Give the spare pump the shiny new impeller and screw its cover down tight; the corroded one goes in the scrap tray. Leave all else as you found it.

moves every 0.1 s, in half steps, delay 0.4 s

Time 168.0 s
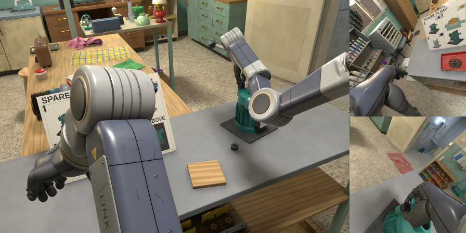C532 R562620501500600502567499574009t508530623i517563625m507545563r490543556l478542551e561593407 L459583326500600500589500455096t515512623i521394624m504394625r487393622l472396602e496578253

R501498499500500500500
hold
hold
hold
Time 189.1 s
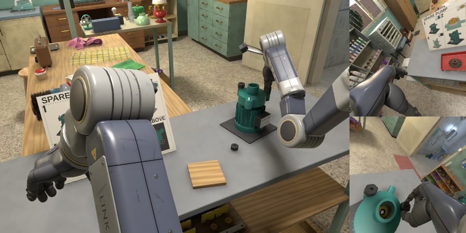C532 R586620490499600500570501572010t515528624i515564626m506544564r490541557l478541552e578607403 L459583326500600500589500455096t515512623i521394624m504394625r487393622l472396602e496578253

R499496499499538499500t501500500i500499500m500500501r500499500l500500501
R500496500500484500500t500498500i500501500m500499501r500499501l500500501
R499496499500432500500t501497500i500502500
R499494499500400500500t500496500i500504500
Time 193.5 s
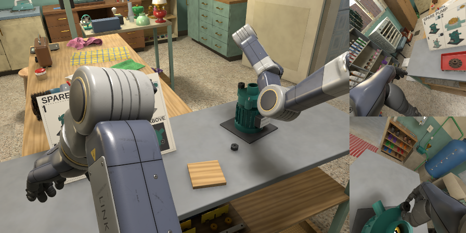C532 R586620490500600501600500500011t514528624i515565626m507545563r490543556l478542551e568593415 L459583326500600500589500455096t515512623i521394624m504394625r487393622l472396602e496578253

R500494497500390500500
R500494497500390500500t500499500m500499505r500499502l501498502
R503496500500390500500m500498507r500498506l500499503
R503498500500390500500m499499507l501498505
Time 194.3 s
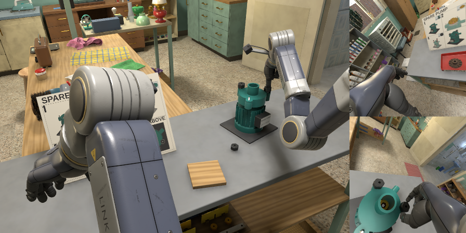C532 R585618490500600499509501600017t514524625i515570625m507543569r490541560l478541554e584610400 L459583326500600500589500455096t515512623i521394624m504394625r487393622l472396602e496578253

R503504500499390501500m500500502r500500502
R501504499499390501500r500500502l501500501
R503502497499390501500t500506500i500492500m500501502r500499502l501499502
R504502498500390500500i501490500
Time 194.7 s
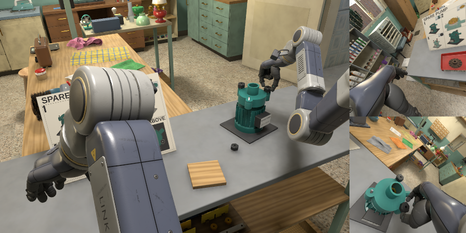C532 R585619490501600500434500575017t514524625i515570625m506543572r490541563l478540558e590608410 L459583326500600500589500455096t515512623i521394624m504394625r487393622l472396602e496578253

R503500497500414500500i500496500r500500501
R503498497500456500500t500502499
R503500497500510500500t500507498i501492498m500500499r500500499l500500499
R500498497500566500500t500513496i502485496m500500497r500500497l501500497
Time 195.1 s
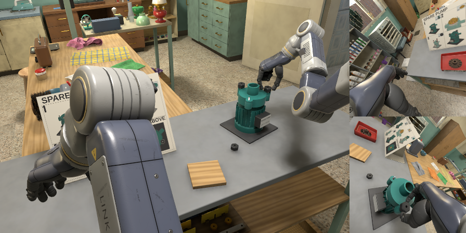C532 R585620490500600501400500502012t515527625i515565626m506543574r490540566l479539560e598598425 L459583326500600500589500455096t515512623i521394624m504394625r487393622l472396602e496578253

R500498497499600501500t501517495i503482494
R503498497499612501500m500500497r500500497
R503498497500612500500t503518495i503483494m500500497r500500497l501500497
R500498497500610500500m500500497
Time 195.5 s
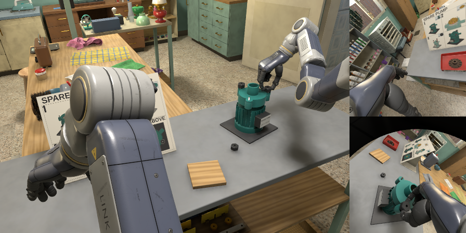C532 R585620490500600500400500505011t515528624i515564625m506544573r490540565l479539559e598598425 L459583326500600500589499455096t515512623i521394624m504394625r487393622l472396602e496578253

R500498497500610500500m500500497r500500497
R500498497500610500500m500500497r500501497l500500498
R500498497501610499500
R500498497501612499500t504517495m500500497r500501497l500500498
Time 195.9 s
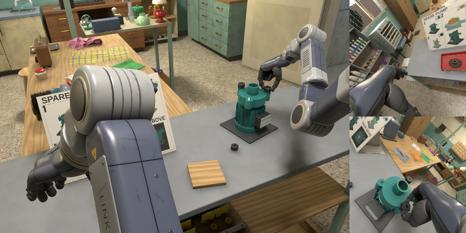C532 R585620490500600499437501577010t514529624i515564625m506544570r490540561l479539555e591609409 L459583326500600500589499455096t515512623i521394624m504394625r487393622l472396602e496578253

R500498497500612500500
R499498499500610500500m500500497r500501498l500501498
R499498499499610499500
R499498499499612499500
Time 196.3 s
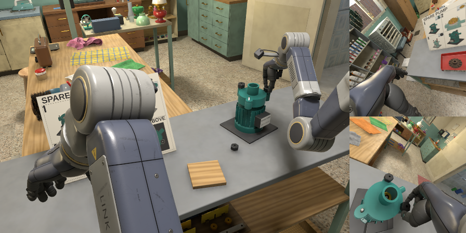C532 R586620490500600500515500599010t514529624i516564625m507544566r490541558l479539553e586611399 L459583326500600500589500455096t515512623i521394624m504394625r487393622l472396602e496578253

R499498499499612499500t504517495m500501499r499501499l500501499
R500498500497610500500
R500496500497584500500t502509498i501491498r500501500
R500496500499540499500t499500500i500500501m500499501r501499501l500499501
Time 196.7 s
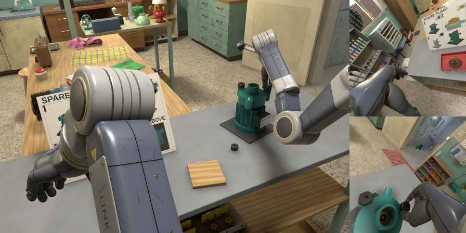C532 R586620490499600501583500556010t514529624i516564625m507544564r490541557l479540551e575604405 L459583326500600500589500455096t515512623i521394624m504394625r487393622l472396602e496578253

R501496499499484499500t500498500i500501500
R500496497499430499500t501497500i500502500
R500496497500400500500t500496499i500503499
R500494497500390500500
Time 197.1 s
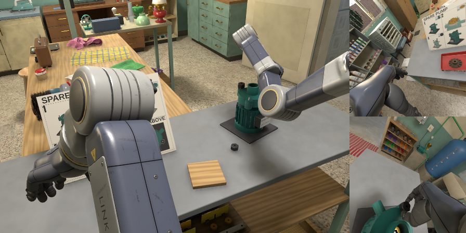C532 R586620490500600501600500500011t514529624i515565626m507545563r490542556l478541551e569593415 L459583326500600500589500455096t515512623i521394624m504394625r487393622l472396602e496578253

R501494499500390500500t500498500i501502500
R501494499500390500500i500501500
R501496499500392500500m500500504r500499502l501499502
R503498500501392499500m500500506r499499506l501499505
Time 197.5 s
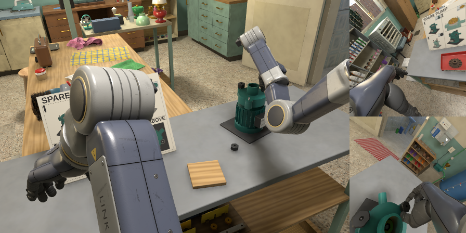C532 R585619490500600500580500561016t514525624i515568625m507544564r491541557l478540552e575605405 L459583326500600500589500455096t515512623i521394624m504394625r487393622l472396602e496578253

R504498498500390500500m500500506
R504500498500390500500m500500506
R503502500500390503500m500499503r500500502l500500502
R503502500499390501500m500500502r500500502l500500502
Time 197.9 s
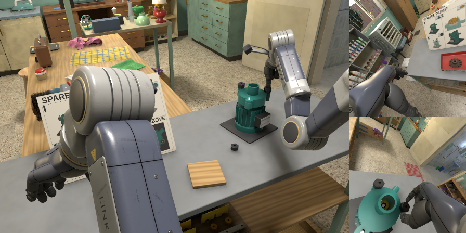C532 R585618490501600500510500600018t514524624i515569625m507543567r491540559l479539554e585611400 L459583326500600500589500455096t515512623i521394624m504394625r487393622l472396602e496578253

R503502500499390501500m500500502r500500502
R503504500499390501500r500500502l500500502
R503502500499390501500t501505500i500495500r500500502
R503502497500390500500
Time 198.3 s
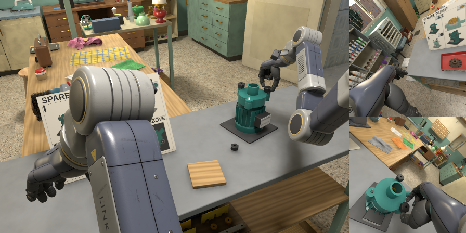C532 R585619489501600500434501575017t514524624i515570625m507543572r490540564l479539558e591608410 L459583326500600500589500455096t515512623i521394624m504394625r487393622l472396602e496578253

R503500497500416500500i500496500
R503500497499460501500t500504500i500501500
Rt500502499i501495499
R501498496500500500500t500509498i502489497m500501498r500501498l501501498
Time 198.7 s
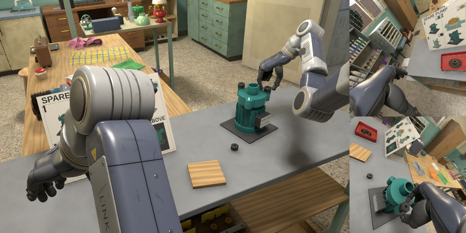C532 R585620490500600500400500502012t515527624i515566625m507543574r490540566l478539560e598598425 L459583326500600500589500455096t515512623i521394624m504394625r487393622l472396602e496578253

Rt501514496i503482495m500500497r500500497
Rt501516495i502482494m500500497l501501497
R503498497500506500500t502520494i503480493m500500497r500500497
R503498497500532500500t503531487i505469486m500500497r500500497l500500498
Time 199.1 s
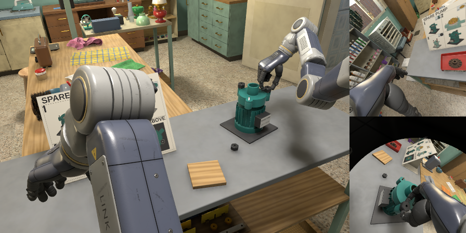C532 R585620490500600500401500484011t515528624i515566625m507543574r490540566l478539559e600594429 L459583326500600500589500455096t515512623i521394624m504394625r487393622l472396602e496578253

R501498499500564500500t504535484i507465482m500500497r500500497l500500498e474534461
R500498497500580500500t505536484i506464482m500500497r500500497l500500498
R500498497500584500500m500500497l501501498
R501498499500584500500t507536484m500500497r500501497l500501498
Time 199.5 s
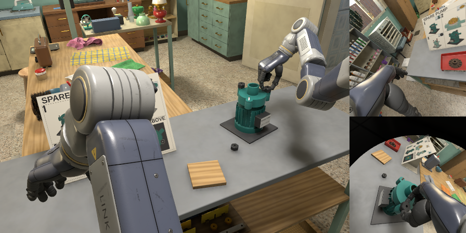C532 R585620490500600500400500494009t514529624i516564625m507544570r490540562l479540556e599596427 L459583326500600500589500455096t515512623i521394624m504394625r487393622l472396602e496578253

R501498499500584500500t508536483m500500497l500501498
R501498499501584499500
R501498499500582500500m500501498r500501498l500501498
R500498497501584501500
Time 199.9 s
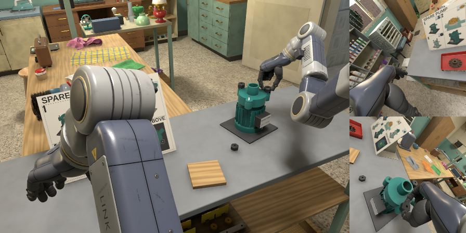C532 R585620490500600499415500553009t512530624i516563625m507544566r490540559l479540554e593605415 L459583326500600500589500455096t515512623i521394624m504394625r487393622l472396602e496578253

R500498497500584500500
R501498499500578500500t508536483r499501499
R501498499500572500500
R501498499500570500500
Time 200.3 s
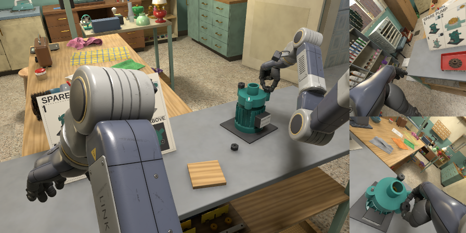C532 R585620490500600500463500593009t513530624i516564625m507544563r490542557l478542551e589611403 L459583326500600500589500455096t515512623i521394624m504394625r487393622l472396602e496578253

R501498499500570500500t511536483i506464482r500501500
R501498499500570500500
R503498497500570500500
R503498497500570500500
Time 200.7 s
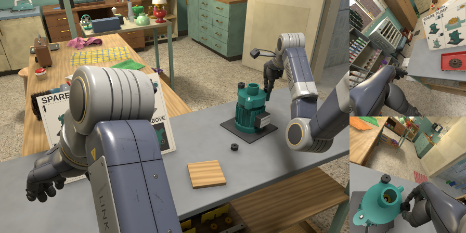C532 R585620490500600500518500598009t511530623i517564625m507545563r490542556l478542551e585611399 L459583326500600500589500455096t515512623i521394624m504394625r487393622l472396602e496578253

R503496497500566500500t515536483i506465482
R504496496499542499500
Rt518535483i505466483
R503496494499504501500
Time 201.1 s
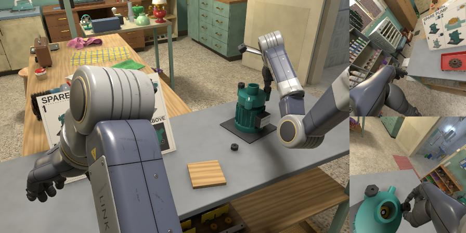C532 R585620490500600501564499577008t509531623i517563625m507545563r490543556l478542551e578608401 L459583326500600500589500455096t515512623i521394624m504394625r487393622l472396602e496578253

Rt519535484i505467484
R504496496499500501500t515527490i502473489
R503498497500484500500t505509498i500491497
R501498496500472500500t499499500i499501500
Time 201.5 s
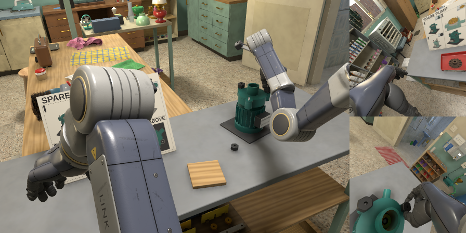C532 R585620490500600501577499564008t508531623i518563625m507545563r490543556l478542551e576605404 L459583326500600500589499455096t515512623i521394624m504394625r487393622l472396602e496578253

R500498497500478500500t498498500i499503500
Rt498497500i499502500
Rt499496500i499503500
Rt503491500i498509500m500499505r500498503l500498504
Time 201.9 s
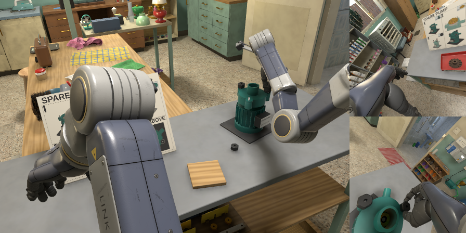C532 R585620490500600501569499572010t509530624i519565626m507545563r490543556l478542551e578607402 L459583326500600500589500455096t515512623i521394624m504394625r487393622l472396602e496578253

Rt505493501i497509500m500500506r500498506l500499503
Rt506495501i498505500m499500507r500499504l501498506
R503496500i498499500m499500506r500500502l500500503
R500478497499498501500t503500500m500499505r500500502l500500503
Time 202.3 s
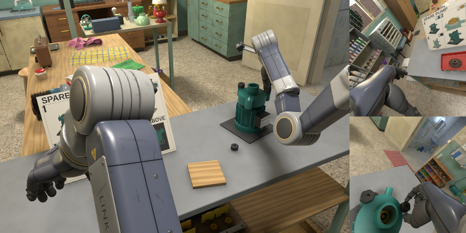C532 R585620489500600500567499574017t508525624i517570626m507544564r490542557l478541552e578607402 L459583326500600500589500455096t515512623i521394624m504394625r487393622l472396602e496578253

R496462493500494500500l500500502
R484464479500484500500m500500502r500500502
R472474468500472500500r500500502
R465484461500466500500r500500502l501500501
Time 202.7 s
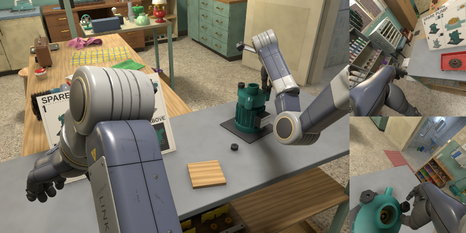C532 R585618489500600500566500575023t514520624i515574626m506543572r490541561l478540557e577607403 L459583326500600500589500455096t515512623i521394624m504394625r487393622l472396602e496578253

R464490460500464500500r500500502
R465492461500464500500
R465494461500464500500r500499501l500499501
R465500461499464501500r500499501
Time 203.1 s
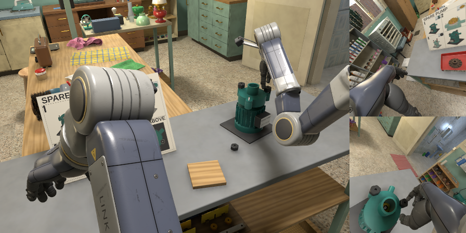C532 R580612484500600500552500586022t515521624i515573626m506543574r490541564l478540558e578608400 L459583326500600500589499455096t515512623i521394624m504394625r487393622l472396602e496578253

R467506460499466501500
R467512460500466500500
R465520461500464500500
R465532461499464501500
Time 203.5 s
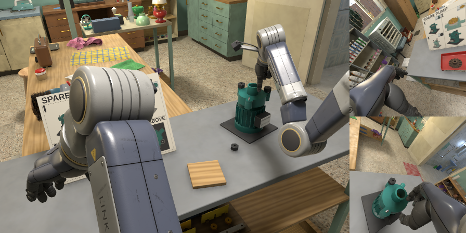C532 R572611475500600500527500596022t515521624i515573626m506543574r490540566l479539560e581611394 L459583326500600500589500455096t515512623i521394624m504394625r487393622l472396602e496578253

R465546461499466501500
R465562461500464500500
R467574463500464500500
R468584464500466500500
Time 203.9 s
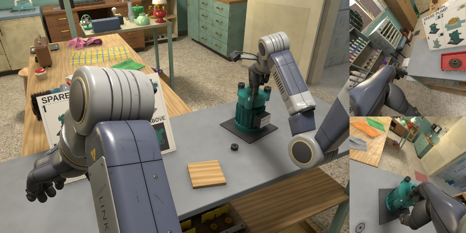C532 R564616467500600500500500600022t515521624i515573626m506543574r490540566l478539560e587615387 L459583326500600500589499455096t515512623i521394624m504394625r487393622l472396602e496578253

R470592465499470501500
R471594470500472503500
R477592475501476501500
R484574479501482501500
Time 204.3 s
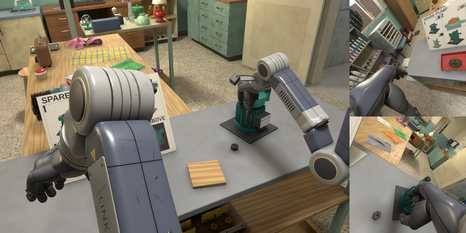C532 R556632459501600500474500597022t515521624i515573626m506543574r490540566l478539560e599619377 L459583326500600500589500455096t515512623i521394624m504394625r487393622l472396602e496578253

R490552485500488500500
R496526493
hold
hold
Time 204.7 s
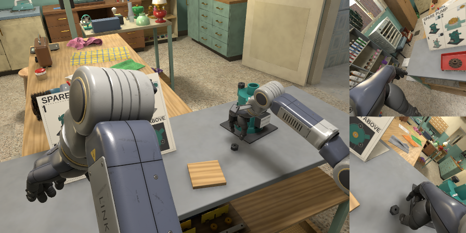C532 R550651453500600500457500590023t515521624i515573626m506543574r490540566l478539560e608620370 L459583326500600500589500455096t515512623i521394624m504394625r487393622l472396602e496578253

hold
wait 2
R501500501
hold
hold
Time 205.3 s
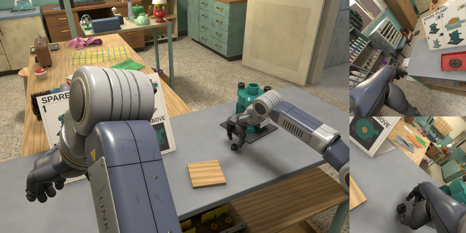C532 R550654452501600500455500589023t515521624i515573626m506543574r490540566l478539560e609620370 L459583326500600500589500455096t515512623i521394624m504394625r487393622l472396602e496578253

hold
R503512500500494503500
R503524500500490503500t500504500i500494500
R503528500t500512500i501487500
R503522500500498500500
R503512500500498500500t500506500
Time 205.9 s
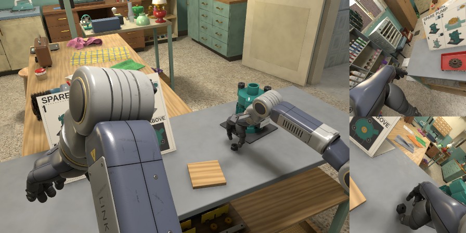C532 R549655452500600500454500589023t515521624i515573626m506543574r490540566l478539560e609620370 L459583326500600500589500455096t515512623i521394624m504394625r487393622l472396602e496578253

Rt500502499i500494498
Rt501509497i501488496m500500498r500501498l501501498
Rt502516495i503483494m500500497r500500497
R503500500t502518495i503483494l501500497
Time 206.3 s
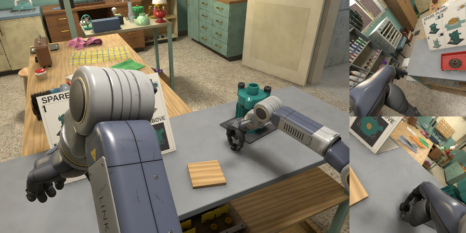C532 R549660452499600500450500587011t515527625i515565627m506543574r490540566l478539560e610619369 L459583326500600500589500455096t515512623i521394624m504394625r487393622l472396602e496578253

R504484501500498500500t502518495i503483494m500500497r500500497l501500497
R506462506500494500500m500500497r500500497
R510436513500488500500m500500497l500500498
R513418518500482500500m500500497r500500497l500500498
R517408522500478500500
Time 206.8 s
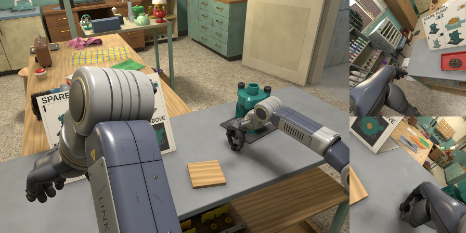C532 R550660452500600500450500587011t515527624i516563626m506544572r490540563l479539557e610620369 L459583326500600500589499455096t515512623i521394624m504394625r487393622l472396602e496578253

R520404528500474500500m500500497r500501497l500501498
R522410532500468500500
R525418535500466500500m500500497r500501498l500501498
R526426536500466500500
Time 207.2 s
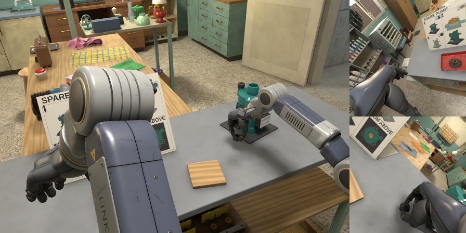C532 R552645455500600500441500581011t515527624i516563625m506544568r490540560l479539554e603620373 L459583326500600500589500455096t515512623i521394624m504394625r487393622l472396602e496578253

R526436536500466500500
R525446535500464500500m500501498r499501499l500501499
R525456535500464500500
R525472535500466500500
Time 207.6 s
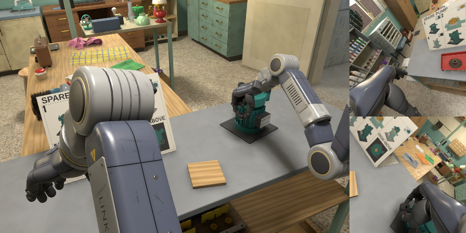C532 R556626463499600500424499565011t515527624i516563625m506544565r490541557l479540552e591616388 L459583326500600500589500455096t515512623i521394624m504394625r487393622l472396602e496578253

R523486533499468499500r500502499e490470557
R518494525500476500500e494476541
R513500515500484500500
R507502507500492500500
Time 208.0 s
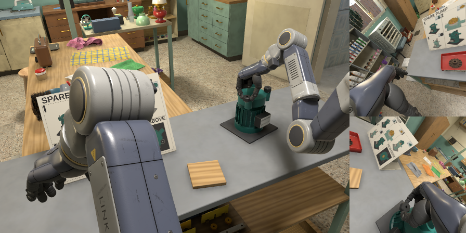C532 R561615470499600500410499543011t515527624i516563625m506545563r490542556l478541551e586609404 L459583326500600500589500455096t515512623i521394624m504394625r487393622l472396602e496578253

R504500501
hold
hold
hold
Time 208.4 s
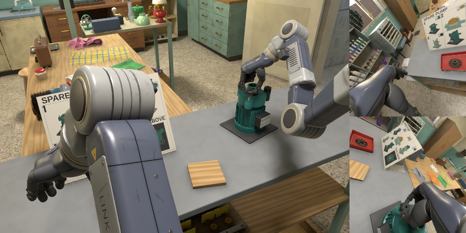C532 R565615475499600499404500527011t515527624i516563625m506545563r490543556l478542551e586606410 L459583326500600500589500455096t515512623i521394624m504394625r487393622l472396602e496578253

hold
R500500497
hold
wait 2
R500500497
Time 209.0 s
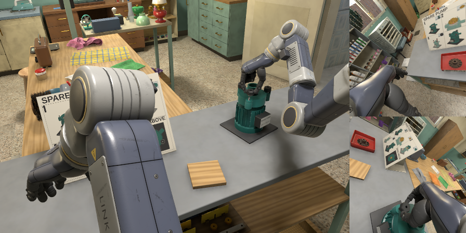C532 R565615476499600499404499527011t515527624i516563625m506545563r490543556l478542551e586606410 L459583326500600500589500455096t515512623i521394624m504394625r487393622l472396602e496578253

R499500499501498499500
R499502499
R500506497
R501508499
R501508499
R501508499
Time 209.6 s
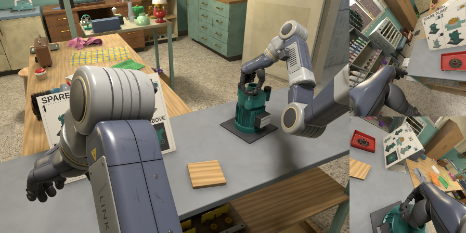C532 R564615475500600500403500526011t515527624i516563625m506545563r490543556l478542551e586606410 L459583326500600500589500455096t515512623i521394624m504394625r487393622l472396602e496578253

R501508499
R501508499t503518495
R503508497
R501504499
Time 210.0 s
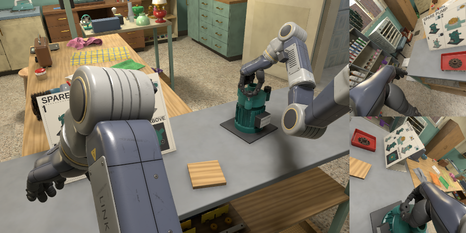C532 R564617475500600500403500526011t515527624i516563625m506545563r490543556l478542551e586607409 L459583326500600500589500455096t515512623i521394624m504394625r487393622l472396602e496578253

hold
hold
R503502497500542500500
R503504497500586500500
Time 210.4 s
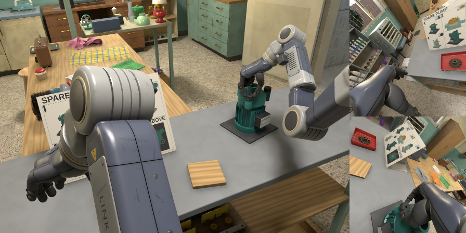C532 R564619475500600500403500526011t515527624i516563625m506545563r490543556l478542551e586607408 L459583326500600500589500455096t515512623i521394624m504394625r487393622l472396602e496578253

R504504496500602500500
R504504496500602500500
R503504497500602500500
R500504497500602500500
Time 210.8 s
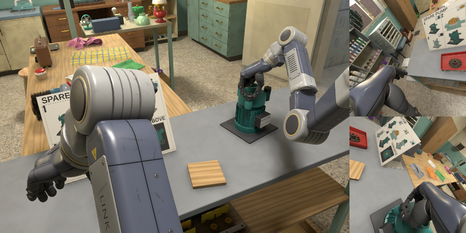C532 R564619475500600500416500554011t515527624i516563625m506545563r490543556l478542551e586611402 L459583326500600500589500455096t515512623i521394624m504394625r487393622l472396602e496578253

R500504497500602500500
R501504496500602500500
R500504497500602500500
R500504497499602499500
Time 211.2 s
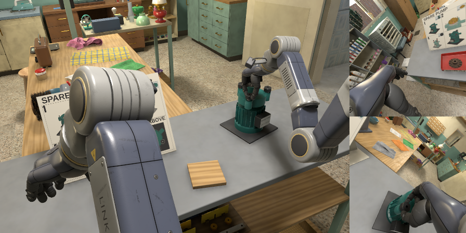C532 R564619475500600500477500597010t514528624i516564626m506545563r490543556l478542551e585614390 L459583326500600500589500455096t515512623i521394624m504394625r487393622l472396602e496578253

R500504497497604500500
R500504497499604501500
R501504499500602500500e433442538
R501502499499594499500t503512497i502486496e424430533
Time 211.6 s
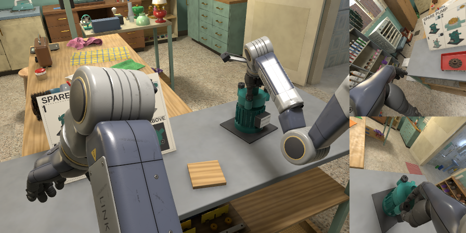C532 R565619475500600500550500587010t515529624i516564626m506545563r490543556l478542551e576610391 L459583326500600500589500455096t515512623i521394624m504394625r487393622l472396602e496578253

R499502499499558499500t501504499i500495499e442446517
R499502499499512499500t500499500i500501500e472478495
R500502497499456501500t500498500i500502500
R500500497499412501500t500497500i500503500e531548447
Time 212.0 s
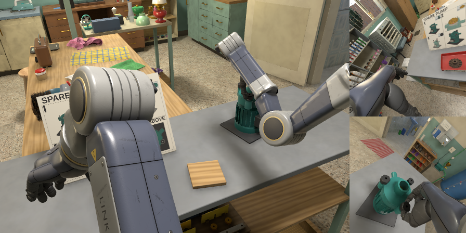C532 R565619475500600501595500530011t515528624i516564626m506545563r490543556l478542551e562599398 L459583326500600500589500455096t515512623i521394624m504394625r487393622l472396602e496578253

R501496499500394500500t500496500i500502500
R501494499501390499500i501501499
R503494500501390499500t500499500
R503494500500390500500i500502500m500499502r500499502l500499501e562536493
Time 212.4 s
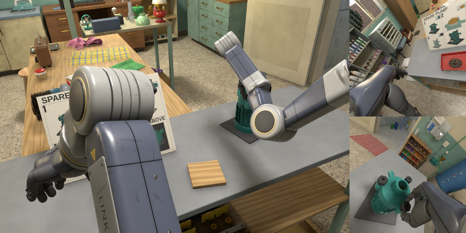C532 R564620475500600500585501553014t515527624i515568626m506545563r490543556l478542551e562601392 L459583326500600500589499455096t515512623i521394624m504394625r487393622l472396602e496578253

R503496500501390501500m500499503
R503498500501390501500i499501500m500499504r500498502
R504500498500392500500m500500506r500497503l501498503
R504502498500392500500i500499500m500500506r500497504l501499505
